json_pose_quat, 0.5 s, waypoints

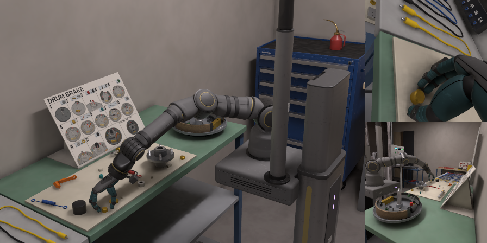R 347 583 884, 0 0 -100, 67 75 0, 29, tips 12 19 104, 20 60 106, 5 61 106. Base. Camera -597 1422 1689, 55 -74 -38, -81 -58 -3
{"arm": {"position": [0.347, 0.583, 0.884], "rotation": [0.000, -0.357, -0.934, 0.001], "gripper": 0.029, "thumb": [0.012, 0.019, 0.104], "index": [0.020, 0.060, 0.106], "middle": [0.005, 0.061, 0.106]}, "base": [0.000, 0.000, 0.000]}

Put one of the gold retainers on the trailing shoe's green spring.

{"arm": {"position": [0.346, 0.583, 0.880], "rotation": [0.004, -0.356, -0.934, -0.001], "gripper": 0.019, "thumb": [0.012, 0.024, 0.104], "index": [0.020, 0.054, 0.106], "middle": [0.005, 0.054, 0.106]}}
